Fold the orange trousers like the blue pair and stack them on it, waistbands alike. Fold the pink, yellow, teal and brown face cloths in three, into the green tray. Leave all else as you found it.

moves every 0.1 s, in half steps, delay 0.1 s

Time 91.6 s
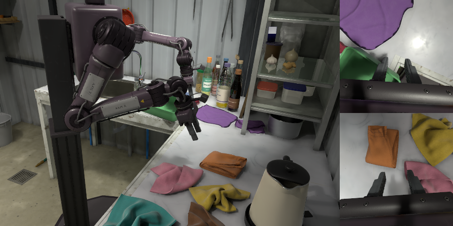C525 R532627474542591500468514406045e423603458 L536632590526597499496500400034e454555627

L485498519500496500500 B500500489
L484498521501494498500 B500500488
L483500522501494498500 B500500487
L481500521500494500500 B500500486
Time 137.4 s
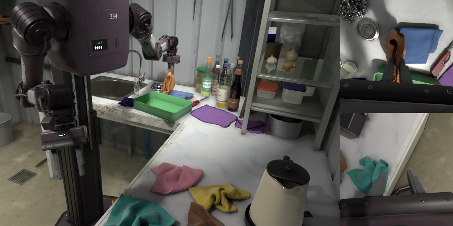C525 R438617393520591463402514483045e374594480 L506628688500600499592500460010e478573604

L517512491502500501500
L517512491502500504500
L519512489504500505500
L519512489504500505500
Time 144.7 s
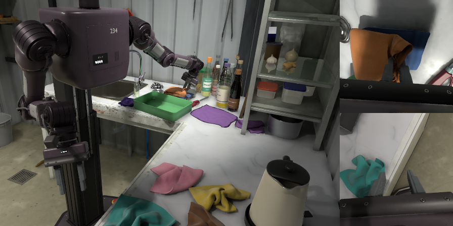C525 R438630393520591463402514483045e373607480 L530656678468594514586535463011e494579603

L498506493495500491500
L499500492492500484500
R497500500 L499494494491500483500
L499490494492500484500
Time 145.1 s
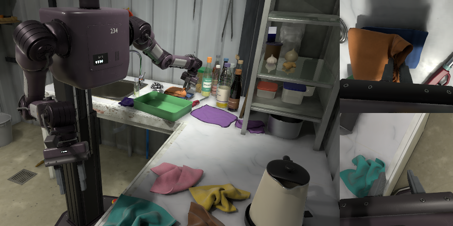C525 R438630393520591463402514483045e373607480 L531655678476597510588526461010e491583602

L499492494496498489500
L498498496
hold
hold
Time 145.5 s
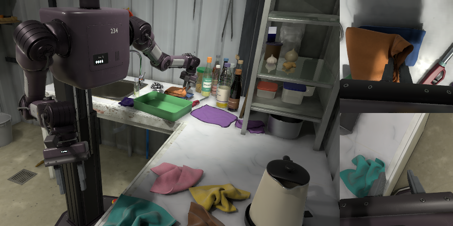C525 R438630393520591463402514483045e374607481 L531654677480598508590521461010e490585601

L506500495500500500536
L515500491
L519500489
L519498489
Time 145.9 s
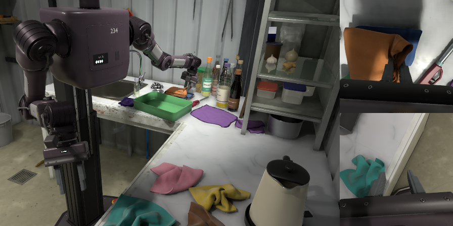C525 R438630393520591463402514483045e374607481 L534655676480598508590522461019e491584601

L519496489
L521496489
L525496487500500497500
L528494486
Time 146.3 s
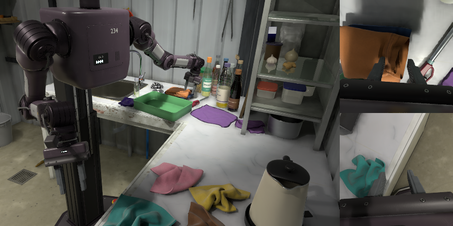C525 R438630393520591463402514483045e374607481 L539654674481598508590521461046e494583600

L531496483
L531496486
L519496492
hold
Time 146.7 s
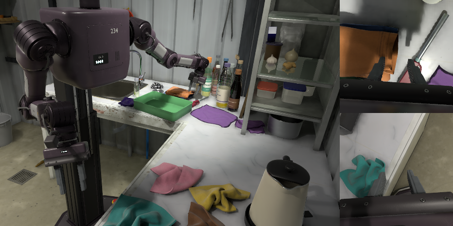C525 R439630393520591463402514483045e374607481 L546654671481598508590521461046e499580600

L497498498
hold
hold
L497502498
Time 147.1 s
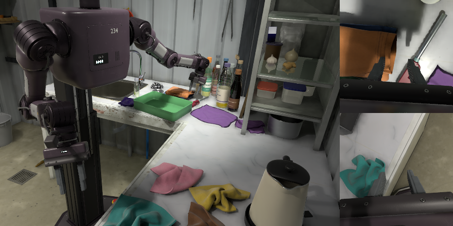C525 R438630393520591463402514483045e374607481 L546654671481598508590521461046e499580600

L496506499
L496506499
L496504499
L490504500
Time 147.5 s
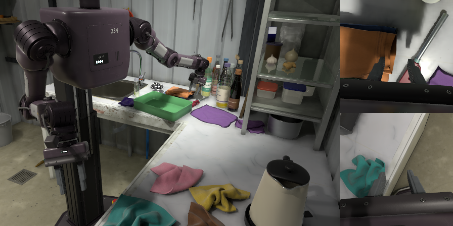C525 R438630393520591463402514483045e374607481 L545656671481598508590521461046e499579600

L487500500
L487498500
L487498500500500500500
L487498500
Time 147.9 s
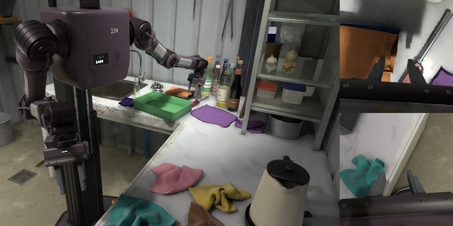C525 R438630393520591463402514483045e374607481 L543656672481598508590521461046e497581600

L484498501
L486498502
L487498500
hold
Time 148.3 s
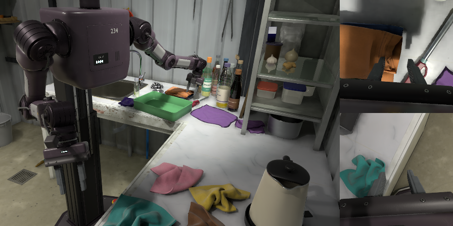C525 R438630393520591463402514483045e374607481 L541656672481598508590521461046e495583599

hold
hold
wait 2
L497500500
hold
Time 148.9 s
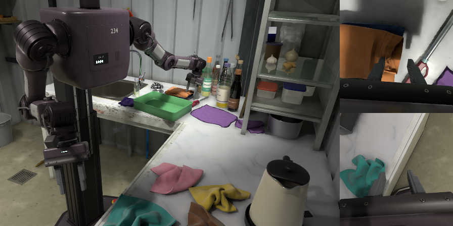C525 R438630393520591463402514483045e374607481 L541656672481598508590521461046e495583599

hold
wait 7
Le506504492
hold
Le513502490
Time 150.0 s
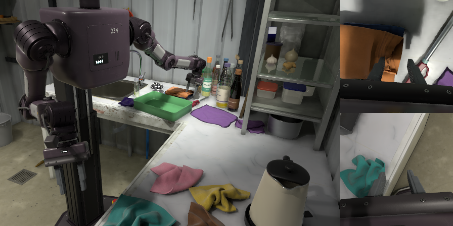C525 R438630393520591463402514483045e374606481 L541656672481598508590521461046e496584598

hold
Le516496495
Le521490496
Le522486497
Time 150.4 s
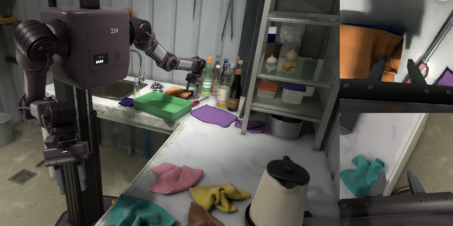C525 R438630393520591463402514483045e374607481 L541656672481598508590521461046e499583597

Le523482500
Le523476503
Le525472504
Le526466505
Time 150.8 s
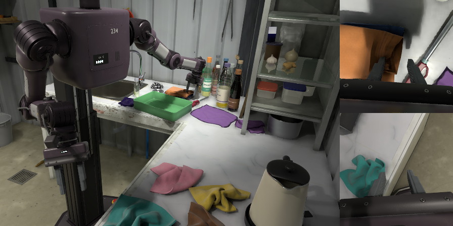C525 R439630393520591463402514483045e374607481 L541656672481598508590521461046e504579597

Le525460510
Le523452513
Le517452513
L502496497
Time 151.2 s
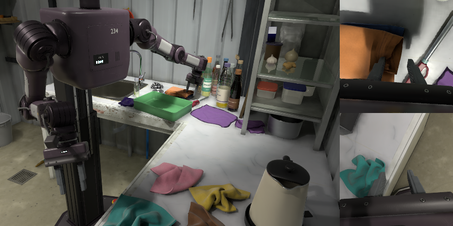C525 R439630393520591463402514483045e374607481 L541656672481598508590521461046e509569599

L505498496
L506498495e498508499
L505498496e497512498
L507498498e497510498
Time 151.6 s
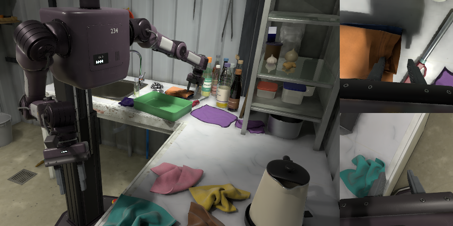C525 R438630393520591463402514483045e374607481 L543656672481598508590521461046e509570599

L507496498e497508498
L502488497e496510495
L500480497e496514495
L497476498e495516494
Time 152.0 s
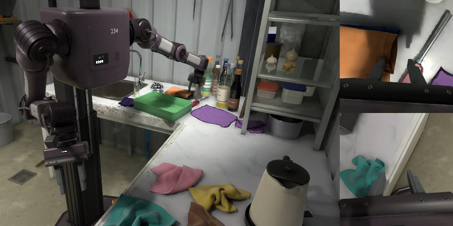C525 R439630393520591463402514483045e374607481 L544655672481598508590521461046e508572598

L497476498e494514495
L497476498e497508498
L494476498e495510496
L481472493499504494500e479540488
